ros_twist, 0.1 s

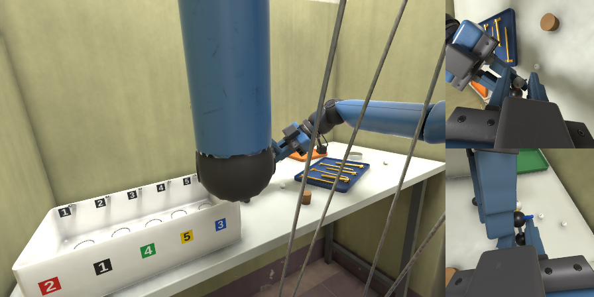R 377 -71 110, 49 64 -59, 87 -28 41, 19. L 345 -49 132, -12 -68 -72, 0 73 -69, 29. Base. Camera -148 331 322, 88 -39 -26, -42 -90 -8

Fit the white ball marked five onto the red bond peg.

right_twist: {linear: {x: 0.000, y: 0.000, z: 0.000}, angular: {x: 0.00, y: 0.00, z: 0.00}}
right_gripper: {position: 0.000}
left_twist: {linear: {x: 0.000, y: 0.000, z: 0.000}, angular: {x: 0.00, y: 0.00, z: 0.00}}
left_gripper: {position: 0.027}
cmd_vel: {linear: {x: 0.000, y: 0.000}, angular: {z: 0.00}}
